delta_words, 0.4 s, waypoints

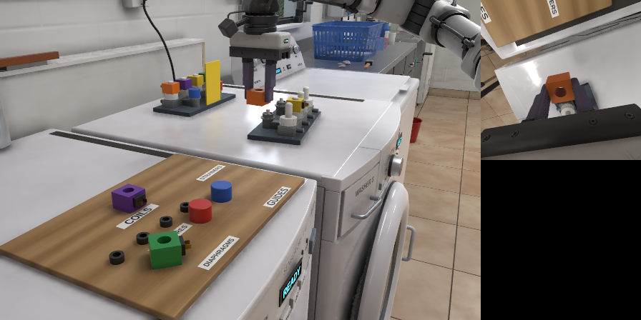R 38 188 849, 0 100 -1, -85 1 53, 35. Base. Camera 317, 0 36 93, 100 0 0

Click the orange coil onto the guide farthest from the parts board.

R right 55 away 112 tipaway 1 cw 29 close 12 B500500500
